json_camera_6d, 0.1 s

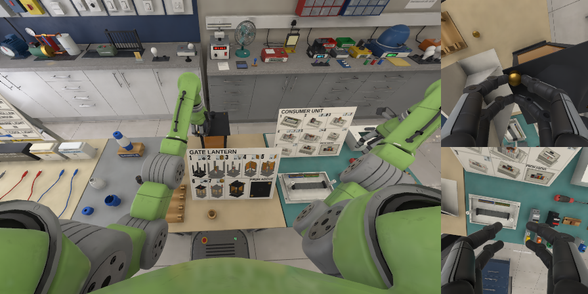R 589 3 585, 0 55 83, 97 -19 13, 39, tips 18 -27 147, 18 28 146, -18 28 146, -18 -28 146. L -84 -73 725, 10 58 81, 32 -79 53, 16, tips 19 16 145, 18 -16 146, -18 -5 142, -18 5 142. Base. Head -2 56. Camera 802, 0 -56 -83
{"right": {"position": [0.589, 0.003, 0.585], "rotation": [-0.228, -0.812, 0.536, 0.974, -0.188, 0.129], "gripper": 0.039, "thumb": [0.018, -0.027, 0.147], "index": [0.018, 0.028, 0.146], "middle": [-0.018, 0.028, 0.146], "ring": [-0.018, -0.028, 0.146]}, "left": {"position": [-0.084, -0.073, 0.725], "rotation": [-0.943, -0.200, 0.265, 0.316, -0.789, 0.527], "gripper": 0.016, "thumb": [0.019, 0.016, 0.145], "index": [0.018, -0.016, 0.146], "middle": [-0.018, -0.005, 0.142], "ring": [-0.018, 0.005, 0.142]}, "base": [0.000, 0.000, 0.000], "head": [-0.042, 0.980]}

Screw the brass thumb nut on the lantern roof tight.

{"right": {"position": [0.589, 0.002, 0.586], "rotation": [-0.228, -0.812, 0.537, 0.974, -0.189, 0.129], "gripper": 0.039, "thumb": [0.018, -0.027, 0.147], "index": [0.018, 0.028, 0.146], "middle": [-0.018, 0.027, 0.146], "ring": [-0.018, -0.027, 0.146]}, "left": {"position": [-0.085, -0.073, 0.724], "rotation": [-0.921, -0.251, 0.299, 0.377, -0.770, 0.515], "gripper": 0.001, "thumb": [0.018, -0.004, 0.136], "index": [0.018, 0.015, 0.130], "middle": [-0.018, 0.016, 0.130], "ring": [-0.018, -0.016, 0.130]}, "base": [0.000, 0.000, 0.000], "head": [-0.042, 0.979]}
